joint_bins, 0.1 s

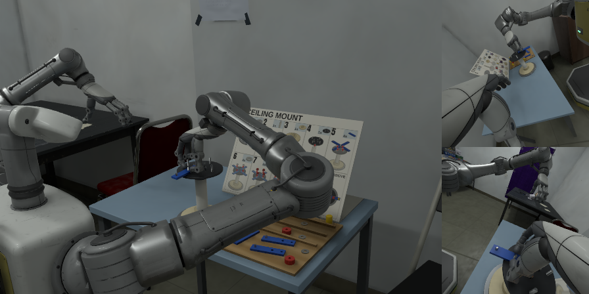R joints 92 49 -53 109 121 -67 -1, 508 34 172, -19 9 -98, 3 100 8, 6, tips 17 35 122, 19 66 124, 7 49 68, -11 46 60. L joints 81 99 -47 95 136 -91 -39, 509 449 235, 0 0 -100, -36 93 0, 104, tips 6 35 118, 25 -136 118, 7 -137 118, -12 -138 114. Torso joints 474. Base. Camera -252 -830 611, 68 66 -31, 68 -73 -5

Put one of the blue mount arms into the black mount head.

127 127 129 127 129 128 126 0 128 128 128 128 128 128 128 128 128 128 128 128 128 128 128 128 128 128 128 255 128 128 128 128 128 128 128 128 128 128 128 128 128 128 128 128
